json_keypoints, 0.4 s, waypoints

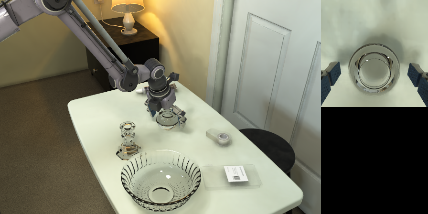R 608 90 689, 28 15 -95, 48 -88 1, 106. Camera 165 -710 1344, 39 74 -55, 89 -46 0
{"arm": {"points": [573.6, 71.8, 803.1, 577.2, 144.9, 689.0, 637.9, 34.5, 689.8]}}

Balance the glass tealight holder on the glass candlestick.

{"arm": {"points": [573.6, 71.7, 801.1, 577.3, 144.8, 687.1, 637.9, 34.3, 687.8]}}
